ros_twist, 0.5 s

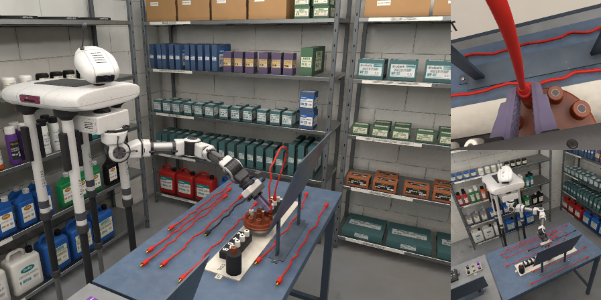R 967 94 115, 73 1 -68, 1 -100 0, 15. Base. Camera 1472 -1234 835, -45 84 -31, 88 47 -1

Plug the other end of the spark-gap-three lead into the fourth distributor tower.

twist: {linear: {x: -0.001, y: 0.000, z: -0.022}, angular: {x: 0.00, y: -0.04, z: 0.00}}
gripper: {position: 0.000}
cmd_vel: {linear: {x: 0.000, y: 0.000}, angular: {z: 0.000}}
